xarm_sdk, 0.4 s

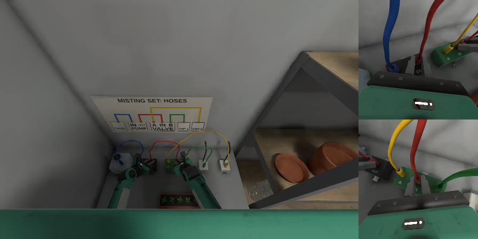R 495 14 864, 62 36 -70, 51 -86 0, 15. L 495 184 866, 66 -40 -64, -51 -86 1, 17. Base. Head 0 49. Camera 132 1 1705, 65 0 -76, 0 -100 0
right.set_servo_cartesian([494.8, 13.8, 864.4, 179.7, -45.9, 30.7])
right.set_gripper_position(119)
left.set_servo_cartesian([495.3, 183.6, 866.2, 179.3, -50.4, -30.0])
left.set_gripper_position(134)
base.move(0.0, 0.0, 0.0)
head.move(0.1, 49.1)

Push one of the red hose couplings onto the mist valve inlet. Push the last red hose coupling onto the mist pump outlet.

right.set_servo_cartesian([490.8, 11.9, 866.7, 180.1, -46.1, 31.0])
right.set_gripper_position(266)
left.set_servo_cartesian([491.0, 185.7, 869.6, 178.6, -50.7, -29.5])
left.set_gripper_position(358)
base.move(0.0, -0.1, 0.0)
head.move(0.2, 49.1)
